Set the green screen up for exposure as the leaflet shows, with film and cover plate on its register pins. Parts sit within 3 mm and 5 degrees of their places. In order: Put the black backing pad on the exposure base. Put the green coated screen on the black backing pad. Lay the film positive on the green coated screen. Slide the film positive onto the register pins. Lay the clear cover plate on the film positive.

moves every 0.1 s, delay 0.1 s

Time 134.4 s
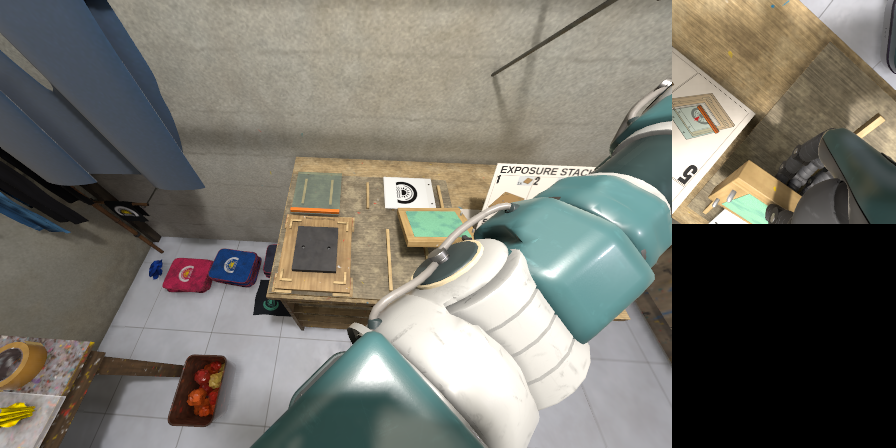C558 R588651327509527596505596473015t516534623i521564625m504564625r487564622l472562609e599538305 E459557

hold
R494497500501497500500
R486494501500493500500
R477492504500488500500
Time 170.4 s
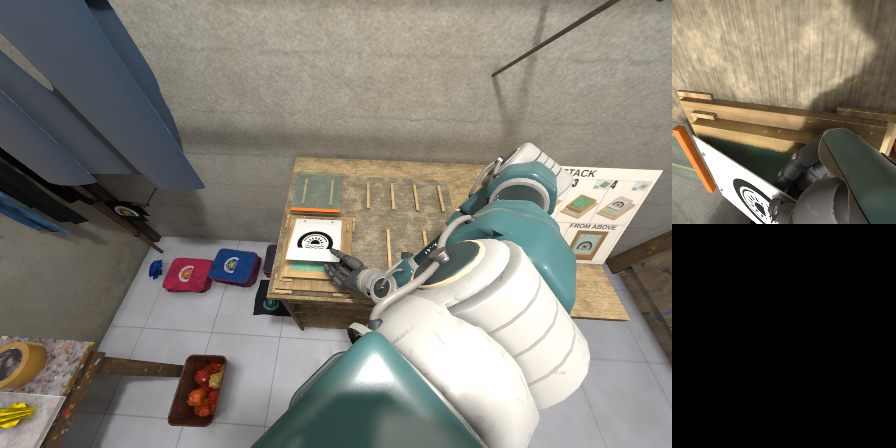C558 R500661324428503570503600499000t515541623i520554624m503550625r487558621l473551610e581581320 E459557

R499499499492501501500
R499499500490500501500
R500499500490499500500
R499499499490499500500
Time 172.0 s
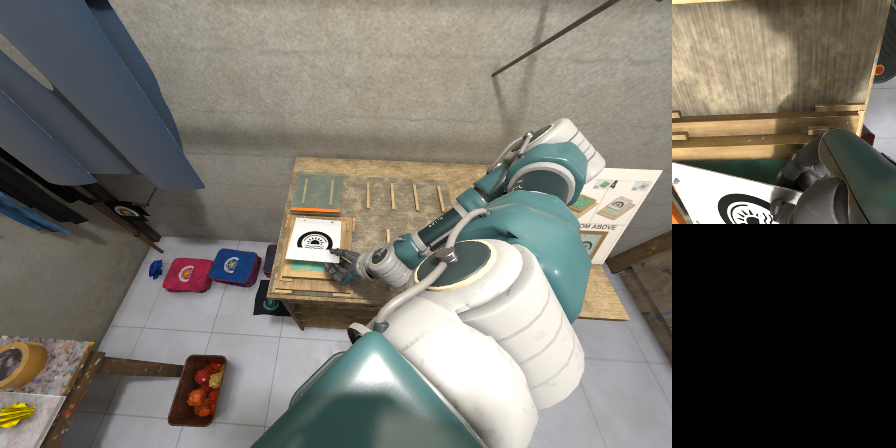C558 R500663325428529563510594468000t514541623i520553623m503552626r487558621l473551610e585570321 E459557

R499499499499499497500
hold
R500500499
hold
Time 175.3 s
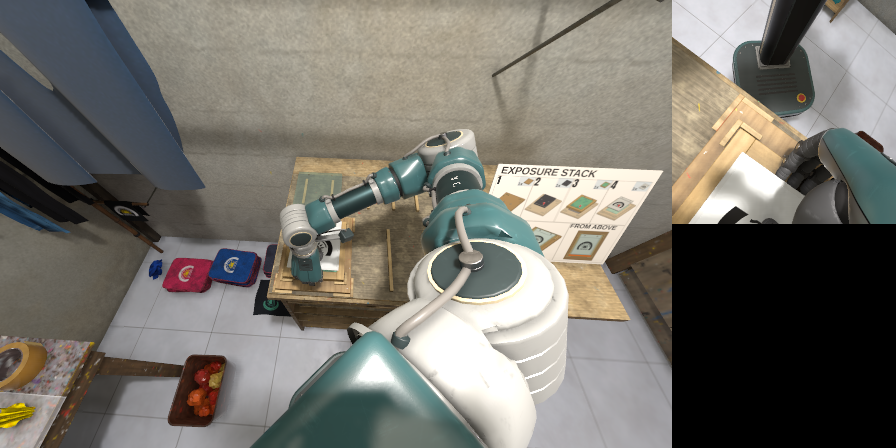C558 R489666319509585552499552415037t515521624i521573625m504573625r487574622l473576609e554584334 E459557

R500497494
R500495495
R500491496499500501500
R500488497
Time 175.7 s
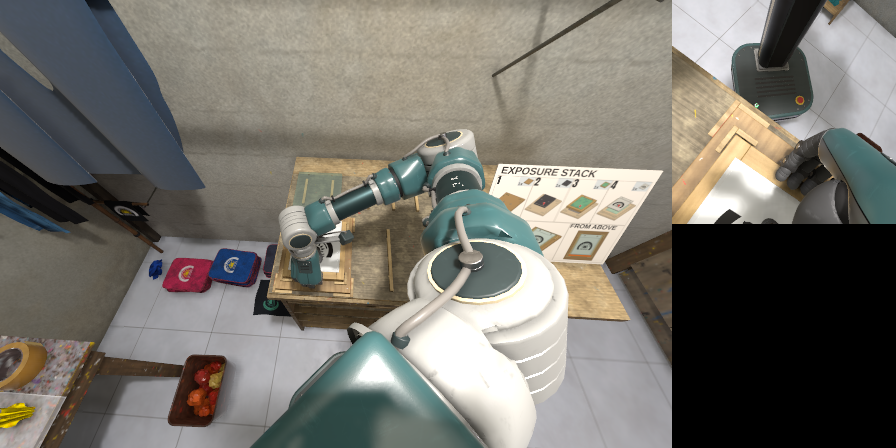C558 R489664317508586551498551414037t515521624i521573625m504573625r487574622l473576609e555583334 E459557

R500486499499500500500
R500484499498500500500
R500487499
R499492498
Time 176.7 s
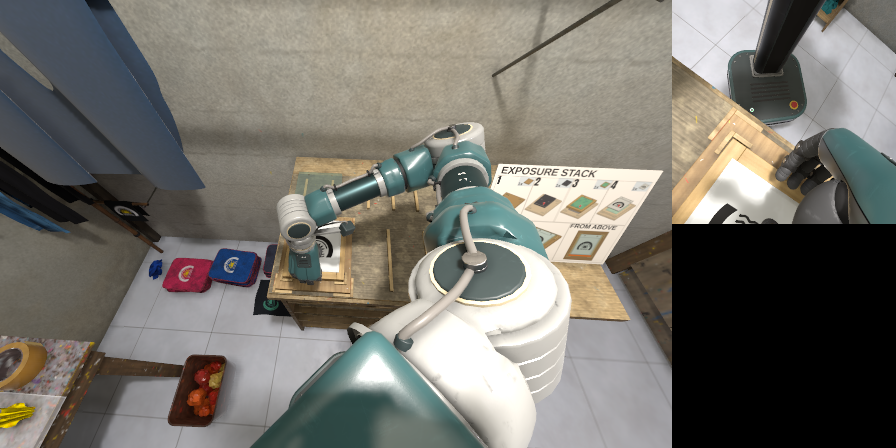C558 R489658317508587549498549413037t515521624i521573625m504573625r487574622l473576609e556580335 E459557

R500499507499500500500t500504500i500496500m500495500r500495500l500494500
R499497517497500500500
R497496531495501501500t500504500i500496500m500495500r500495500
R496496542494501502500t500503500i500496500m500496500r500496500l500496500
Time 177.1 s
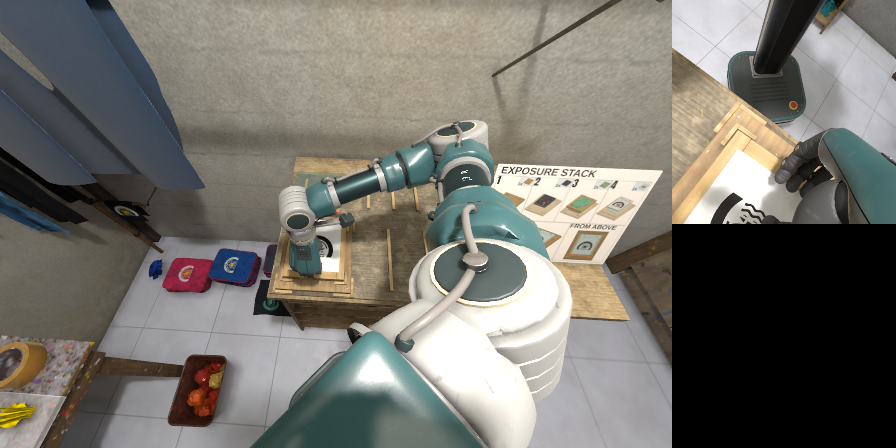C558 R488657324508589545498545411029t515525624i521569625m504569625r487569622l473571609e557578335 E459557

R495497548494500502500t500503500i500496500
R495498548493500502500t500499500i500501500m501500500e496493504
R495499548493500503500t500505499i500498499m500498499
R496501547492500503500t499501500i500499500m500499500
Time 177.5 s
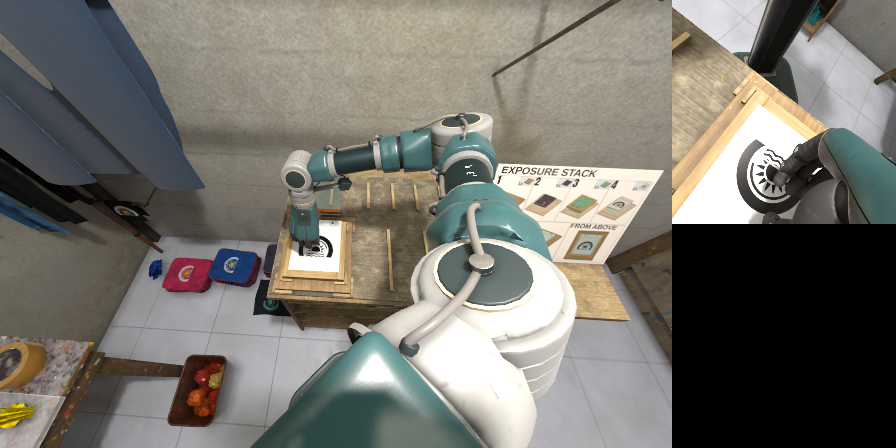C558 R486656345505593535496536407025t515527624i521567625m504566625r487566622l473568609e556575336 E459557

R496505544492500503500t500502500
R496508541493500502500t501508498i500496499m500498499
R497511536495500501500t500500501i500499500m500500501
R497512531497500501500t500501500m500499500
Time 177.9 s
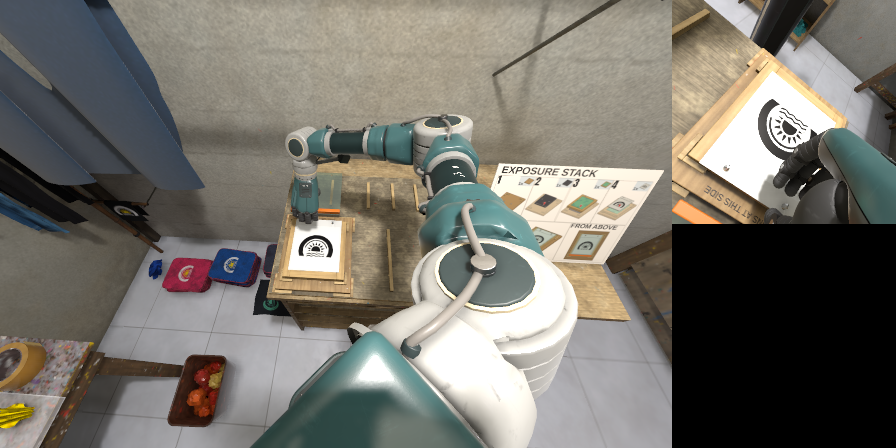C558 R485660363502597524495524403016t516532623i521563624m504564625r487566622l473568609e546579338 E459557

R498515523499500501500t499496501i500502501m500501500
R499515515m500501500
R500511508
R500505503
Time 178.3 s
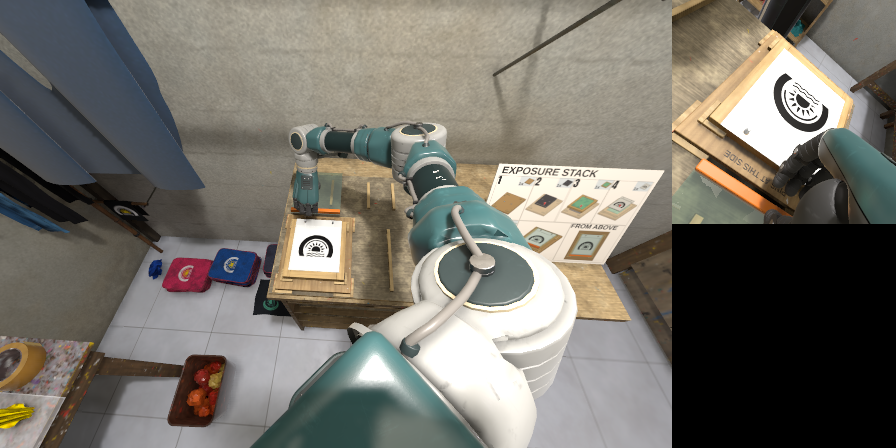C558 R484666372501597523494523403022t515529624i521565625m504565625r487566622l473568609e539582337 E459557

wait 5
R500499498
hold
hold
R500504498
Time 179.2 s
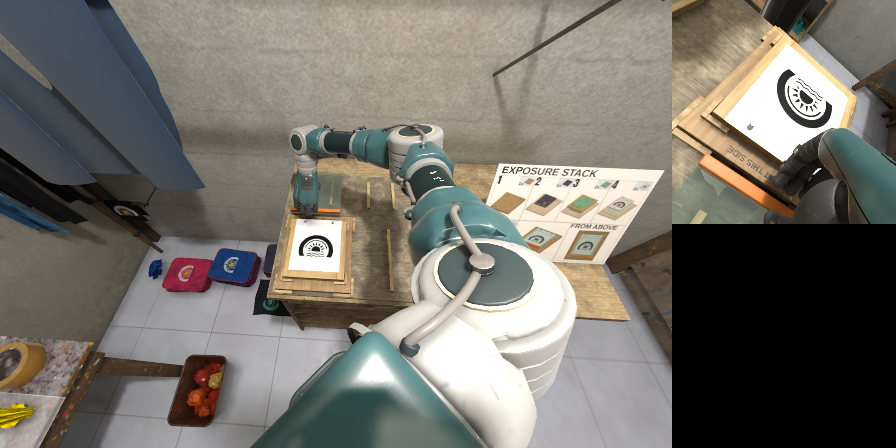C558 R484666372501597524494524403022t515529624i521565625m504566625r487566622l473568609e539583337 E459557

R500510499
R500512499
R500511500
R501509502
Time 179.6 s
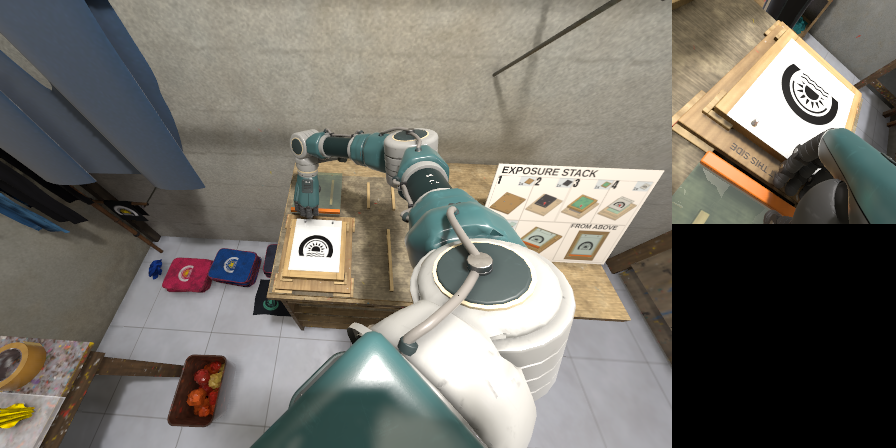C558 R484671372501597523494523403022t515529624i521565625m504566625r487566622l473568609e536585337 E459557

R501505504501500500500
R500502506503500499500
R500501506504500499500
R500502505506500500500
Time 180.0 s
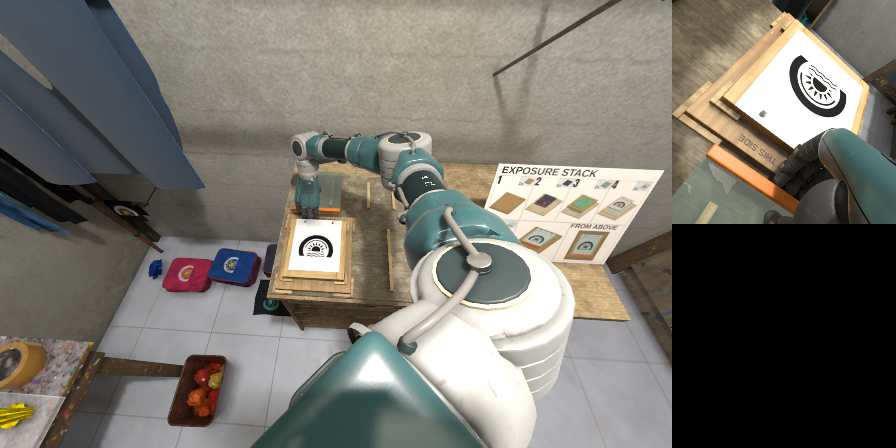C558 R484673375502596526495527404022t515529624i521566625m504566625r487566622l473568609e534586337 E459557

R501504504508500500500m500499500e504496501
R501505501508500500500
R500504500506500500500i501499500
R500503498
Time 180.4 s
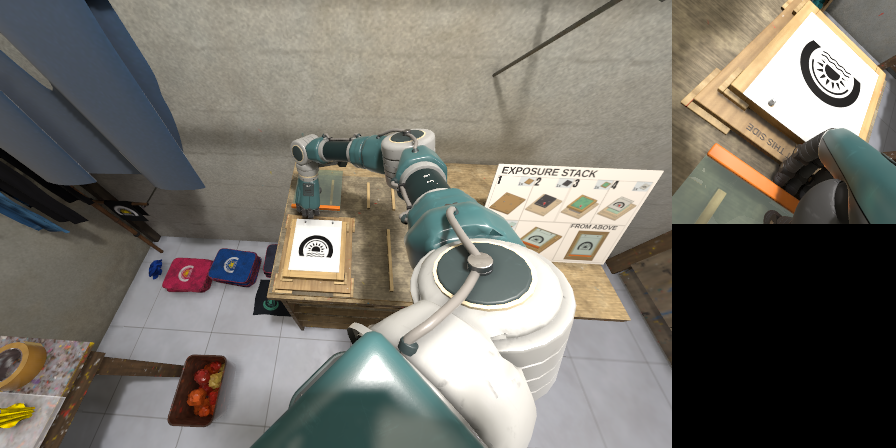C558 R484675377502593536495536407021t515529624i521565625m504564625r487566622l473568609e537585337 E459557

hold
hold
Rt500502500i499497500r500497500l500498500
Rt500504500i499495500r500495500l500496500
Ri500495500r500495500l500496500
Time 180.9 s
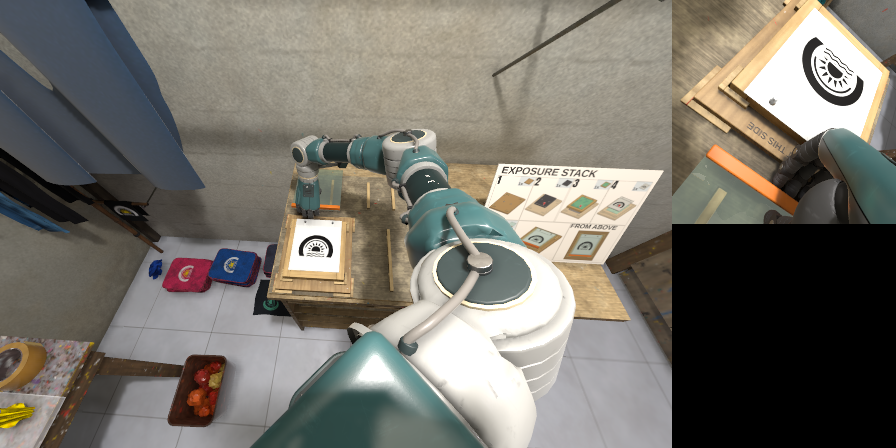C558 R484675377502593536495536407018t515530624i521563626m504563625r487564622l473566609e537585337 E459557

Rt500504501i500500499r500495500l500496500
Rt500503501i500501500m500502501r500495500l499496500
Rt500504500r500495500l499496500
R500500498t500502499m500501500r500499500l500498500
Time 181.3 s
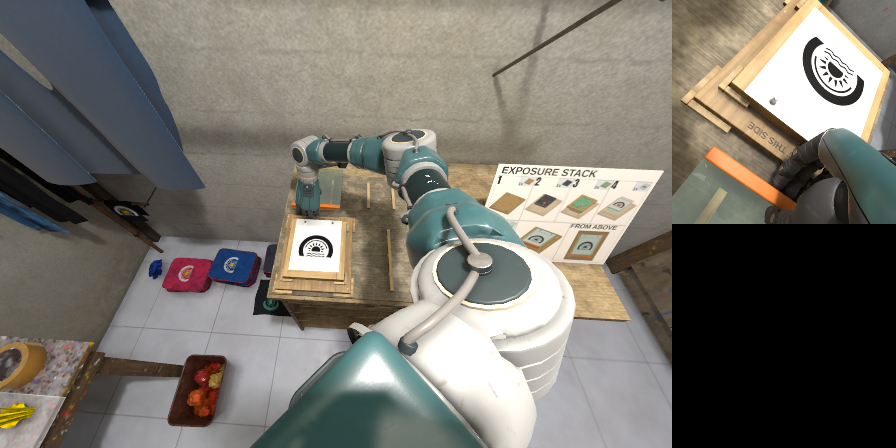C558 R484675377502593537495537407014t515533625i521563626m504563625r487559622l472560609e537585337 E459557

Rt501509497i500496499m500499500r500499499
Rt501516494i500493497m500498499
Rt502520493i500491497m500497499r501497499
Rt502518494m500497499
hold
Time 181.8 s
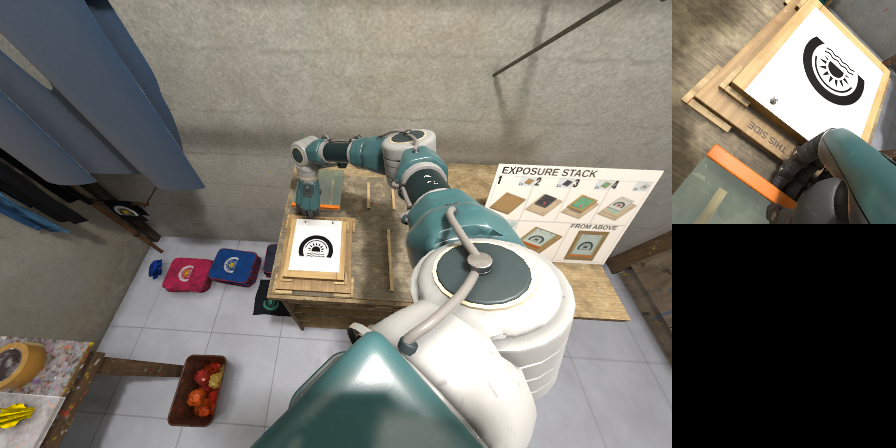C558 R484676377502593536495536407010t515536624i521561625m504562624r487559622l473560609e537585337 E459557

hold
hold
R501496499
R501493499
R500490499
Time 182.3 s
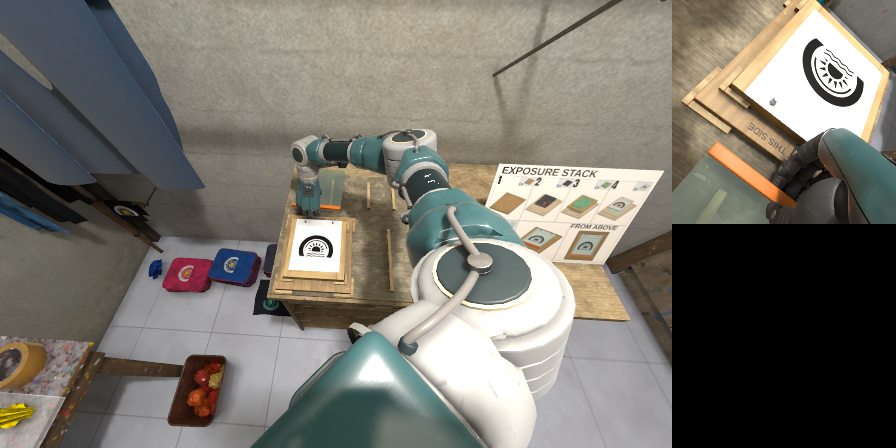C558 R485675377502593536495536407010t516536624i521562625m504562625r488559622l473560609e537584337 E459557

R499490498
R499489498502501500500
R500488498
R500488497
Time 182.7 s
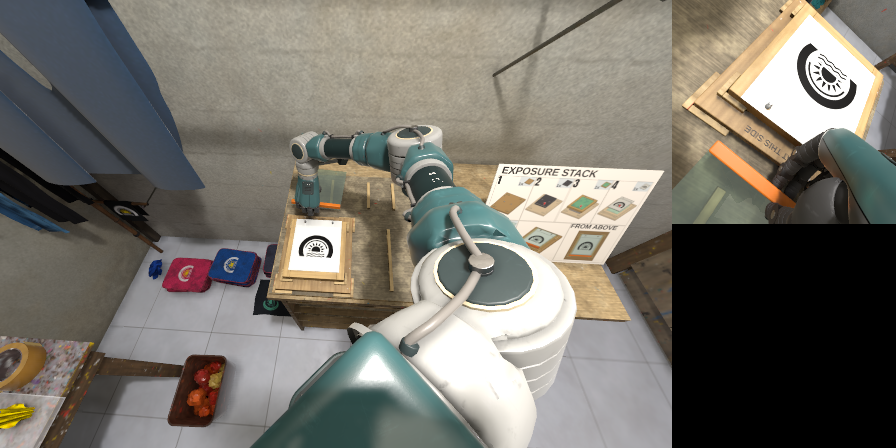C558 R485671377502593537494537407011t516536624i521562625m504561624r488558622l473560609e540582337 E459557

R500488496502500499500
R500486496t499517494
R499484495502500500500
R499482494503500500500
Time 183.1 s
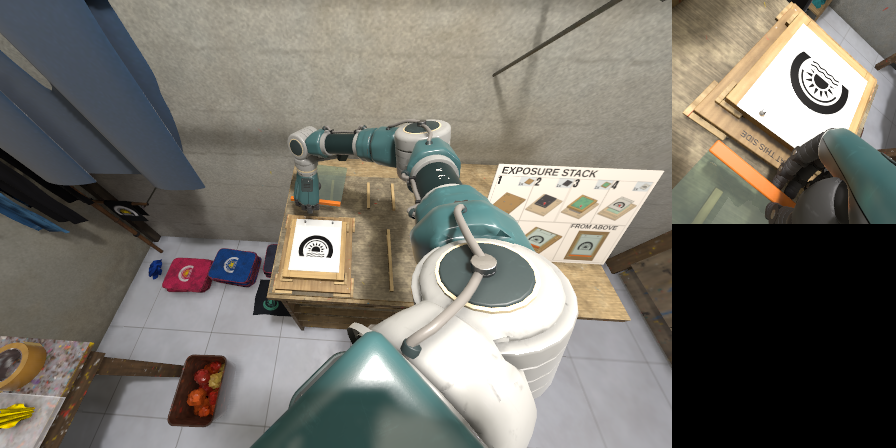C558 R484665375503592539494539408011t516536624i521562625m504561624r488558622l473560609e543580338 E459557

R500481493503500500500
R500485494503500500500
R500491496
hold
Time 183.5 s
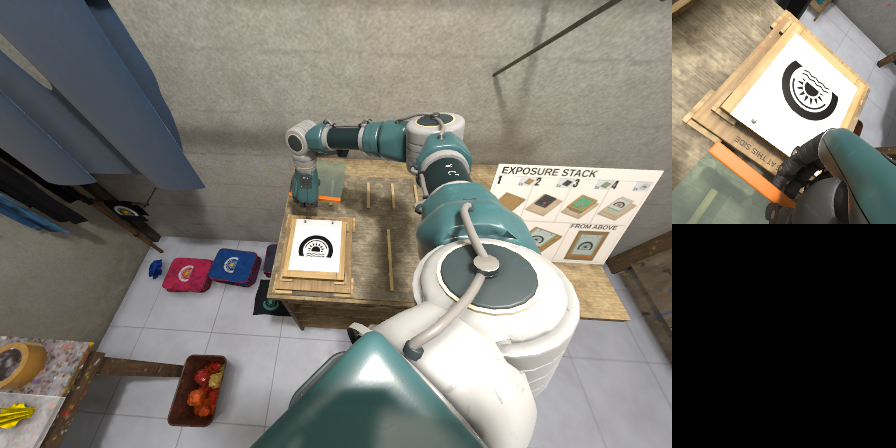C558 R484659374503591542494542409011t516536624i521562625m504561624r488558622l473560609e546577338 E459557

hold
hold
R500496490
R500495480501499500500
R501494467501498500500
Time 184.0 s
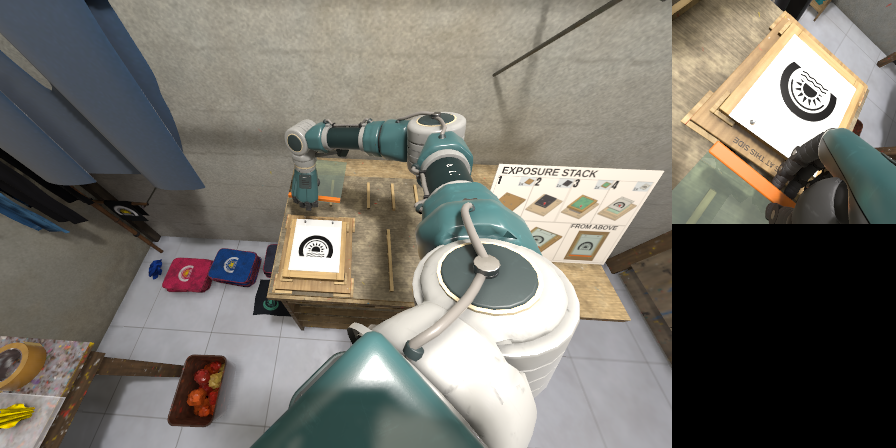C558 R484659371502591542494542409011t516536624i521562625m504561624r488558622l473560609e548577338 E459557

R501493457500498500500e515494498
R501494452
R500495451500499500500
R501498451500498499500
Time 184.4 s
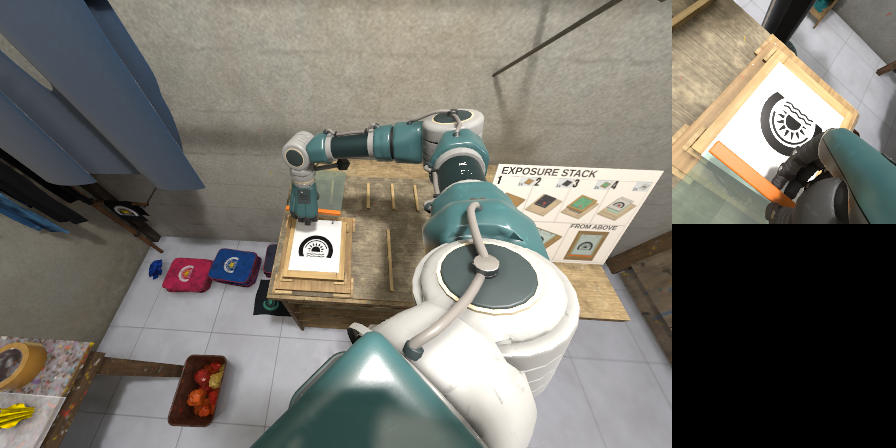C558 R484657353501591541497541409011t516536624i521562625m504561624r488558622l473560609e555575336 E459557

R501500451499498500500
R501501452499498500500
R501502454500498500500
R500502457500498500500
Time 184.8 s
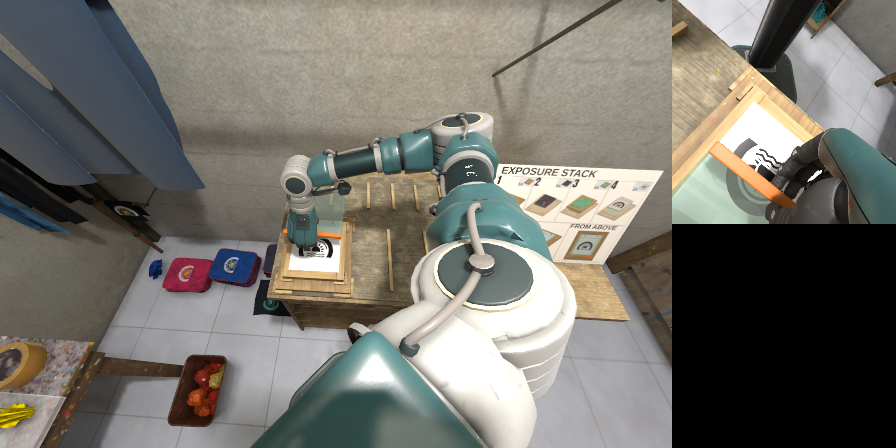C558 R485657333500592540500540408011t516536624i521562625m504561624r488558622l473560609e557577335 E459557

R500503460500498500500
R500506465
R501507471
R501505481
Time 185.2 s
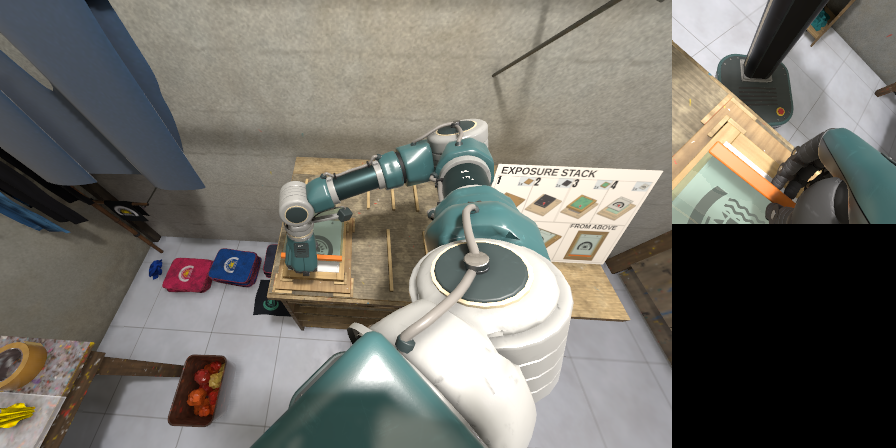C558 R485659317499592540501540408011t516536624i521562625m504561624r488558622l473560609e556580335 E459557

R500503491500500500500e498499501
hold
hold
hold
